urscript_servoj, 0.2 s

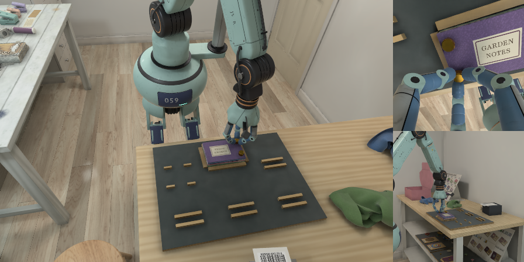R joints -21 23 117 -5 31 161, 379 156 57, 0 0 -100, -72 -70 0, 11, tips 0 -13 146, 12 7 146, -12 6 146. Torso joints 260. Base. Camera 848 -93 615, -68 16 -72, 19 98 4
servoj([-0.3689, 0.4056, 2.0505, -0.0941, 0.5496, 2.8176])
rq_move(235)
set_thumb([0.000, -0.013, 0.146])
set_index([0.012, 0.007, 0.146])
set_middle([-0.012, 0.006, 0.146])
set_torso([0.260])
set_base([0.000, 0.000, 0.0000])

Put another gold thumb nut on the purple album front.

servoj([-0.3700, 0.4085, 2.0492, -0.0979, 0.5499, 2.4469])
set_thumb([0.000, -0.014, 0.146])
set_index([0.013, 0.007, 0.146])
set_middle([-0.013, 0.007, 0.146])
